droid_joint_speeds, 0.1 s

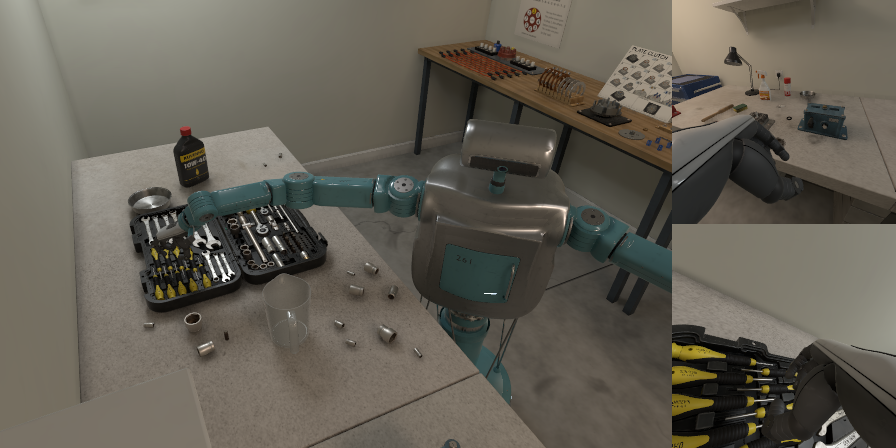R joints 84 84 -62 46 52 -67 51, 382 -852 915, 1 -6 -100, 8 -99 6, 21, tips 17 22 107, 17 72 108, 6 44 74. L joints 86 62 -16 81 97 -101 27, 519 394 1143, -5 -61 -79, -100 9 0, 17, tips 15 -24 124, 15 -70 126, 7 -43 74. Torso joints 192. Base. Camera 1269 -56 1807, -78 -26 -57, -32 95 1

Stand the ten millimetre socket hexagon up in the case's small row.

[0.01, -0.01, 0.00, 0.00, -0.01, -0.01, 0.00, 0.78, 0.000, 0.000, 0.000, 0.000, 0.000, 0.000, 0.000, 0.000, 0.000, 0.00, -0.01, -0.01, -0.02, -0.01, 0.00, -0.02, 0.83, 0.000, 0.000, 0.000, 0.000, 0.000, 0.000, 0.000, 0.000, 0.000, 0.000, -0.052, -0.082, 0.53]
